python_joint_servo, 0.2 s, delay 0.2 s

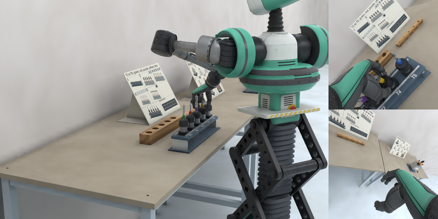R joints 130 118 -115 129 77 -70 8, 356 -421 1061, 0 1 -100, 100 9 0, 58, tips 15 10 124, 24 83 125, 6 83 125, -10 40 66, -22 40 59. L joints 102 37 -121 128 47 -85 125, 391 108 930, -1 0 -100, -91 -41 1, 35, tips 16 -21 125, 24 -70 125, 6 -70 125, -10 -40 62, -21 -40 56. Torso joints 321. Base. Camera -1479 1286 1473, 86 -45 -24, -46 -89 0
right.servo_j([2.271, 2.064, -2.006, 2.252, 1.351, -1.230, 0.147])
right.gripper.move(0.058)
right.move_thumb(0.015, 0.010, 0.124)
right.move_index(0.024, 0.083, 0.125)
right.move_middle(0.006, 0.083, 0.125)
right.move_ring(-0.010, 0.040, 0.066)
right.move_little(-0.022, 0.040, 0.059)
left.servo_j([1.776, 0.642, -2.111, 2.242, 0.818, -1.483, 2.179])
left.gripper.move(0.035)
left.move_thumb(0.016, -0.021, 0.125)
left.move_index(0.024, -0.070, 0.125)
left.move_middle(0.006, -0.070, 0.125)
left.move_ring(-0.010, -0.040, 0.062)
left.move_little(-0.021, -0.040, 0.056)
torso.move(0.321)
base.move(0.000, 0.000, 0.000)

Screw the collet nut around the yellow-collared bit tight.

right.servo_j([2.271, 2.065, -2.004, 2.253, 1.351, -1.231, 0.146])
right.move_little(-0.021, 0.040, 0.059)
left.servo_j([1.826, 0.970, -2.196, 2.310, 0.664, -0.862, 1.309])
left.gripper.move(0.020)
left.move_thumb(0.017, -0.047, 0.117)
left.move_index(0.023, -0.058, 0.122)
left.move_middle(0.006, -0.058, 0.121)
left.move_ring(-0.010, -0.041, 0.057)
left.move_little(-0.021, -0.041, 0.052)
